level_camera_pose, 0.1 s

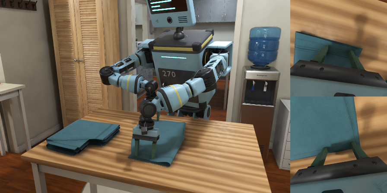R 34 533 1350, 0 100 0, -94 -1 34, 75. L -6 530 904, -5 99 -15, -94 0 34, 66. Base. Camera 551, 0 28 96, 100 1 0
R509633588500600500406499534075 L499633476495599485406500534066 B500500500

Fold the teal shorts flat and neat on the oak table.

R508632588499600501406499533075 L499632476495599485406500533066
